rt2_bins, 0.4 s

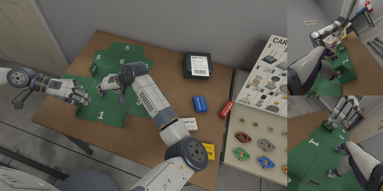R 511 -28 817, 2 1 -100, -11 99 0, 75, tips 15 1 124, 24 91 125, 7 92 125, -10 40 65, -22 39 59. L 413 56 869, 10 -48 -87, -18 85 -49, 45, tips 14 -16 124, 24 -76 126, 7 -75 125, -10 -40 66, -22 -39 59. Camera 189 -283 1513, 47 16 -87, 34 -94 1

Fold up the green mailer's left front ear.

0 128 128 128 128 128 128 60 128 128 128 128 128 128 128 128 128 128 128 128 128 128 128 130 104 107 127 128 128 145 129 126 128 128 128 128 128 128 128 128 128 128 128 128 128
